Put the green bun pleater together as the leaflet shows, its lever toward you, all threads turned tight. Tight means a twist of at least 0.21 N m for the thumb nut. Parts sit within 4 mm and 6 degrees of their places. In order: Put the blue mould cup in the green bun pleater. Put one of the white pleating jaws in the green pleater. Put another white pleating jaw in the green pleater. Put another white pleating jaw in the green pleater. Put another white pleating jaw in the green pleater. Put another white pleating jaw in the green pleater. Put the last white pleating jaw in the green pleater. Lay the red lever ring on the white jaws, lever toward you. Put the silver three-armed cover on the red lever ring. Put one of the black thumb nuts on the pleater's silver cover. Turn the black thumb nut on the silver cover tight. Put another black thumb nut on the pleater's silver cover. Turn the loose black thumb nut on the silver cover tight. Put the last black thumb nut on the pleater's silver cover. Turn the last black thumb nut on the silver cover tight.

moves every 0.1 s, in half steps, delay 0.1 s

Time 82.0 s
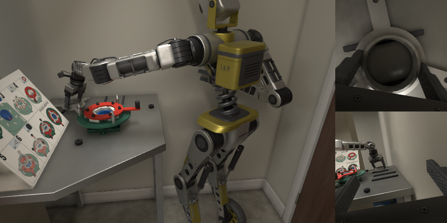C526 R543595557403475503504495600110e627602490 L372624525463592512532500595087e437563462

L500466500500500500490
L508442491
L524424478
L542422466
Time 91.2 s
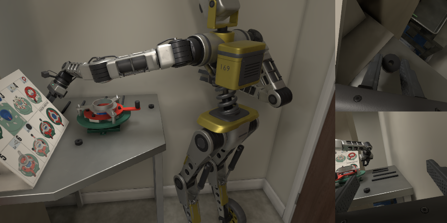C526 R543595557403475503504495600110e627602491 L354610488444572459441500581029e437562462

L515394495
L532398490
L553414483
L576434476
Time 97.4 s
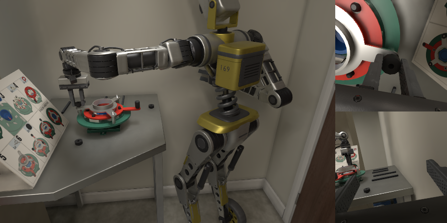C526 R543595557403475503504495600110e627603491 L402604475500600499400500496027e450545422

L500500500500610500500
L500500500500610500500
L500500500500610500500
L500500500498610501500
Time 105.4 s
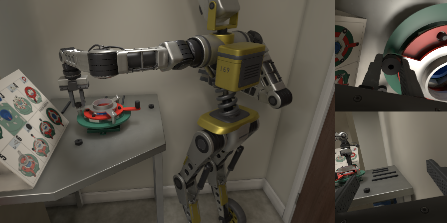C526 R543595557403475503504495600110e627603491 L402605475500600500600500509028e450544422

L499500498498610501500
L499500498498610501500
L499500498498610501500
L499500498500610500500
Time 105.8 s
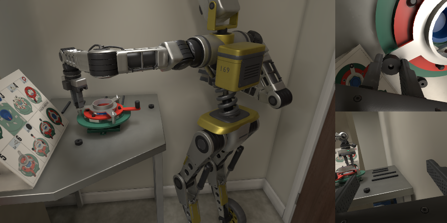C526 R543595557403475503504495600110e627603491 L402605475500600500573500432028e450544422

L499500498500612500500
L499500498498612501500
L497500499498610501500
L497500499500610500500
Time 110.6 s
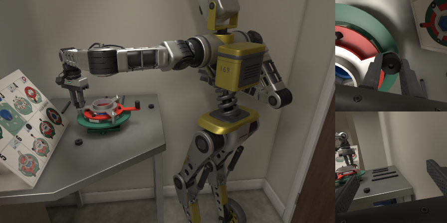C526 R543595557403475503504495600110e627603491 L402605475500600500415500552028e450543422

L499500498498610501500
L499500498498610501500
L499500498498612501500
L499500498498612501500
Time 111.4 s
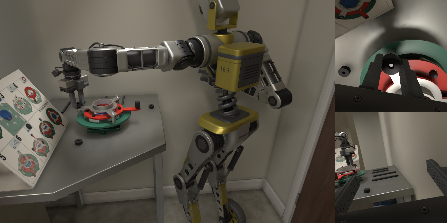C526 R543595557403475503504495600110e627603491 L402605475500600500560500580028e450543422

L499500498498610501500e499506498
L499500498498610501500
L499500498498610501500
L499500498498610501500
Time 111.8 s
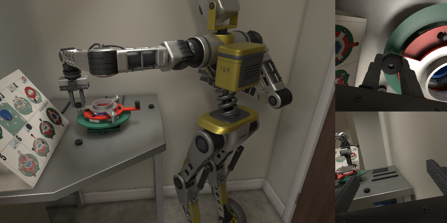C526 R543595557403475503504495600110e627603491 L402605475500600500600500509028e450544422

L499500498498610501500
L500500500498610501500
L500500500500610500500
L500500500500612500500
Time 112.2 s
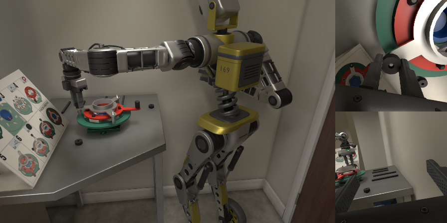C526 R543595557403475503504495600110e627603491 L401605475499600500574500433027e450544422

L500500500500612500500
L502500499498610501500
L502500499498610501500
L502500499498610501500
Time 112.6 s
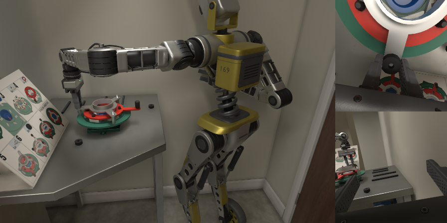C526 R543595557403475503504495600110e627603491 L401605475499600500499500400027e450543422

L501500497498602501500
L501500497497564499500
hold
L501500497498504501500
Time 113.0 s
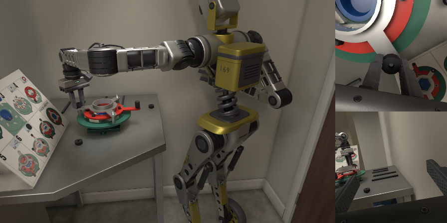C526 R543595557403475503504495600110e627603491 L401605475499600501436500423027e450543422

hold
hold
L501500497498452501510
L501500497498406501509
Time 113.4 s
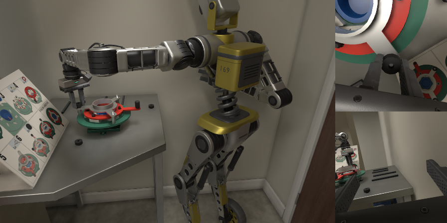C526 R543595557403475503504495600110e627603491 L401605475499600501438500422027e450543422

L501500497500390500500
L500500500500390500500
L498500501500390500500e496510501
L499500503500388500500
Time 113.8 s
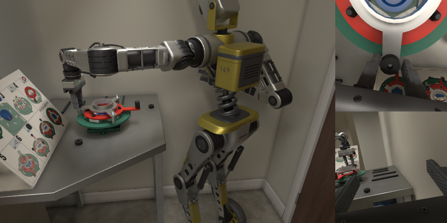C526 R543595557403475503504495600110e627603491 L402605475499600500504500400036e450543422

L501500502502390499500
L502502499502390499500
L500500500501390502500
L500500500500390500500
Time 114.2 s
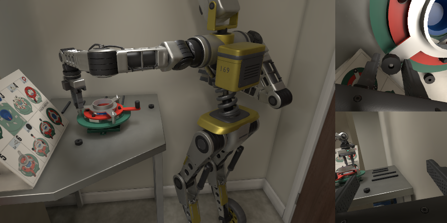C526 R543595557403475503504495600110e627603491 L401605475500600500577500437036e450544422

L500500500500390500500
L500500500500390500500
L500500500501390502500
L500500500501390502500
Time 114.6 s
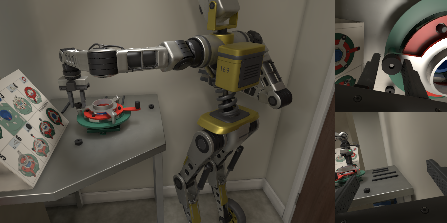C526 R543595557403475503504495600110e627603491 L401605475500600499599500514036e450544422

L500500500502390499500
L500500500502390499500
L500500500500390500500
L500500500500390500500
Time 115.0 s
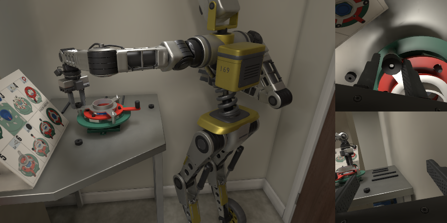C526 R543595557403475503504495600110e627603491 L401606475500600500556500583036e450543422

L500500500501390502500
L500500500501390502500
L500500500500390500500
L500500500502388499500
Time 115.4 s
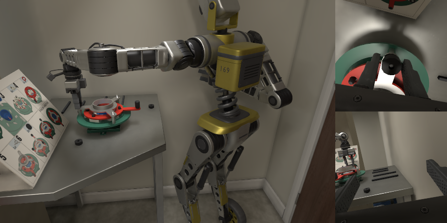C526 R543595557403475503504495600110e627603491 L402605475499600500476500597036e450543422

L500500500502390499500
L500498500500390500500e499506498
L500500500500390500500
L500500500500390500500
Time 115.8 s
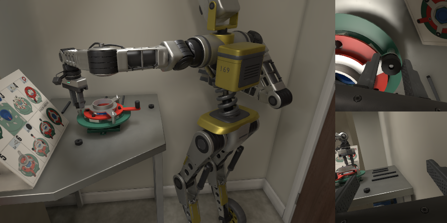C526 R543595557403475503504495600110e627603491 L402605475499600500412500547036e450543422

L500500500500390500500
L500500500500398500500
L500502500500436500500
hold
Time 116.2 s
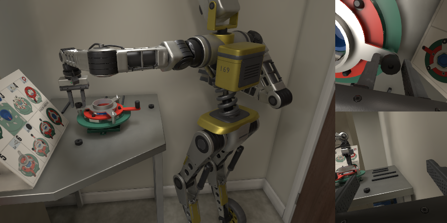C526 R543595557403475503504495600110e627603491 L401605475499600499405499468036e450543422

L500500500500496500500
hold
hold
L500500500500546500464
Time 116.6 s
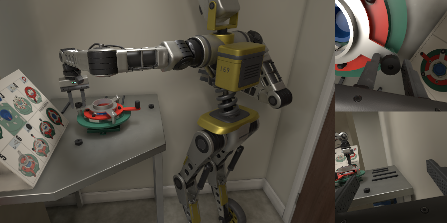C526 R543595557403475503504495600110e627603491 L401606475500600499409499458036e450544422

L500500500500592500500
L500500500500606500500
L500500500500606500500
L500500500500608500500
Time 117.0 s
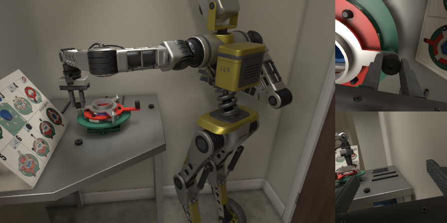C526 R543595557403475503504495600110e627603491 L402606475499600500401500511027e450543422

L500500500500608500500
L500500500498606501500
L500500500498606501500
L500500500500608500500
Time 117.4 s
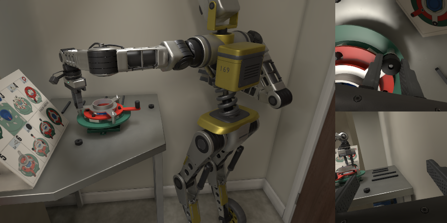C526 R543595557403475503504495600110e627603491 L401606475499600500439500580027e450543422

L500500500499608498500
L500500500497608499500
L500500500498608501500
L499500498498606501500e499506498
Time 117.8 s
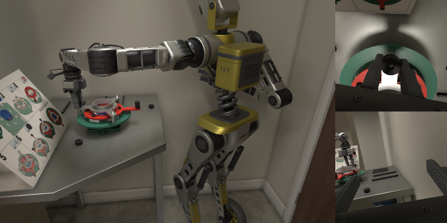C526 R543595557403475503504495600110e627603491 L401606475500600500517500599027e450543422

L499500498498606501500
L499500498498608501500
L499500498498608501500
L499500498498608501500
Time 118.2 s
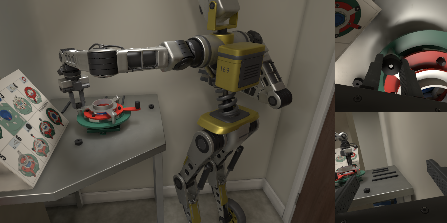C526 R543595557403475503504495600110e627604491 L401606475500600500583500556027e450544422

L499500498498608501500
L499500498498606501500
L499500498499606503500
L499500498499608503500
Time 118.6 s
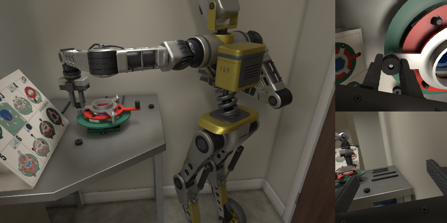C526 R543595557403475503504495600110e627603491 L402606475500600500598500478027e450544422

L499500498499608503500
L499500498499608503500
L499500498499608503500
L497500499499606503500
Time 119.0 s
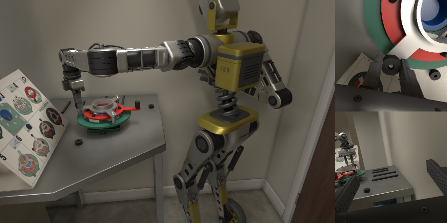C526 R543595557403475503504495600110e627603491 L402606475500600500551500414027e450544422

L497500499499600503500
L497500499501562502500
L497500499501522502500
hold
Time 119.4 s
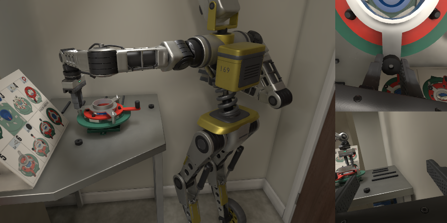C526 R543595557403475503504495600110e627603491 L402606475500600500487500401027e450544422

hold
L497500499501528502500
L497500499501552502500
L497500499501538502500
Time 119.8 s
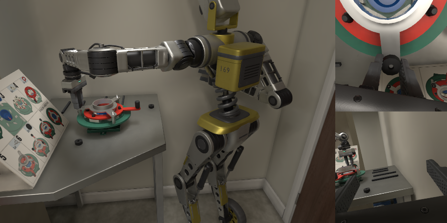C526 R543595557403475503504495600110e627603491 L402606475500600500477500403027e450543422

hold
hold
L497500499500530500500
L497500499500554500500
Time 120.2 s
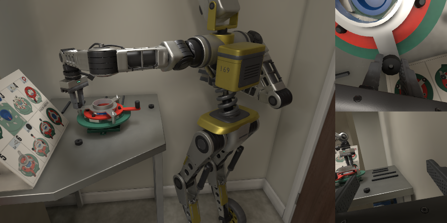C526 R543595557403475503504495600110e627603491 L402606475500600500461500408027e450543422

L498500501500540500500
hold
hold
L499500498501502502510
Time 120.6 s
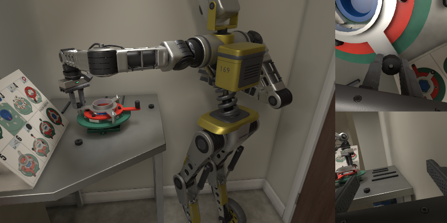C526 R543595557403475503504495600110e627604491 L402606475500600500439500421027e450543422

L499500498501502502509
L500500500500496500500
L501500502500458500500
L501500502500418500500
